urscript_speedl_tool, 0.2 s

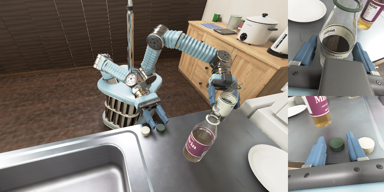R 78 413 315, 46 19 -87, -89 0 -46, 45. L 335 360 378, -15 37 -92, -99 0 17, 78. Camera 1243, 3 66 75, 100 -5 0

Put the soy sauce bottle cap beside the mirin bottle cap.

speedl(in_tool([0.063, -0.003, -0.141, 0.00, 0.00, 0.00]), a=5) # right
rq_move(133) # right
speedl(in_tool([0.001, -0.015, -0.153, 0.00, 0.00, 0.00]), a=5) # left
rq_move(42) # left
